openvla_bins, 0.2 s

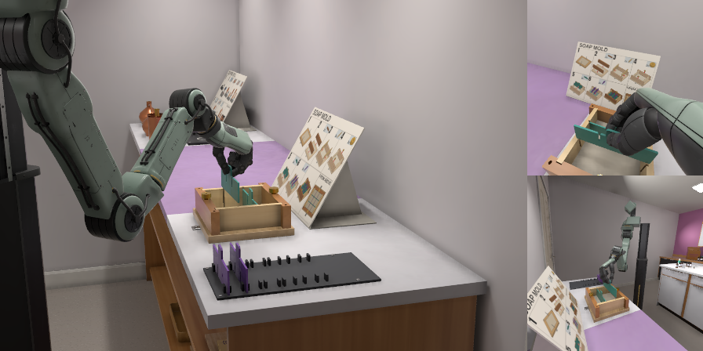R -88 -19 1766, -10 75 65, 97 -8 24, 0, tips 19 46 148, 31 63 150, 8 64 149, -14 51 68. Base. Camera 559, -1 -97 -24

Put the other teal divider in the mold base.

128 130 129 130 133 128 0 128 128 128 128 128 128 128 128 128 128 128 128 128 128 128
